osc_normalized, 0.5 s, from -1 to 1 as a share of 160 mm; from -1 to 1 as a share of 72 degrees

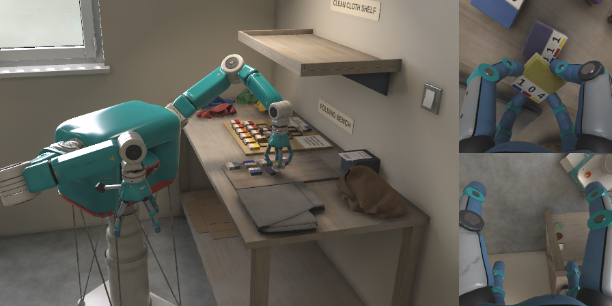R 419 -318 956, 0 1 -100, 0 100 1, 126, tips 0 -73 123, 72 0 123, 0 72 123, -72 0 123. L 436 425 872, 1 0 -100, -61 79 -1, 41, tips 0 30 122, 26 0 123, 0 -24 122, -28 0 123. Base. Camera 1274 -1111 1623, -53 76 -38, 82 58 1

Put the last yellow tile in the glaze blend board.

[0.000, 0.000, 0.000, 0.000, 0.000, 0.000, -1.00, 0.000, 0.000, 0.000, 0.000, 0.000, 0.000, 0.000, 0.000, 0.000, 0.000, 0.000, 0.000, -0.472, 0.556, 0.007, 0.002, 0.003, -0.384, 0.58, 0.000, 0.000, 0.000, 0.000, 0.000, 0.000, 0.000, 0.000, 0.000, 0.000, 0.000, 0.000, 0.000, 0.000, 0.000]
